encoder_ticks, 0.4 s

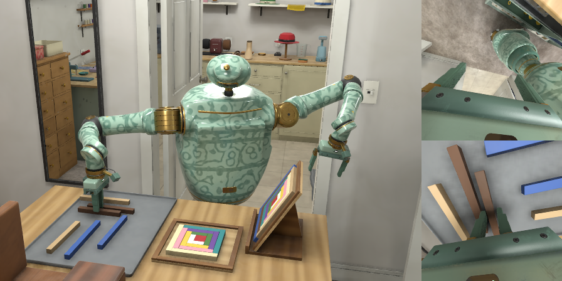R joints 118 118 -111 125 116 -111 -22, 258 -519 36, -1 0 -100, 91 -41 0, 23. L joints 30 113 -27 138 142 -91 46, 259 361 111, -22 -15 -96, -21 -96 19, 110. Torso joints 275. Base. Camera 1760 -455 806, -92 21 -33, 22 98 2
3395,3393,785,3465,3373,783,1801,23,2386,3331,1739,3623,3666,1017,2575,110,275,0,0,2048

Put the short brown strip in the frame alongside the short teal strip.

3397,3393,770,3464,3352,799,1791,23,2386,3331,1739,3623,3666,1017,2575,110,275,0,0,2048
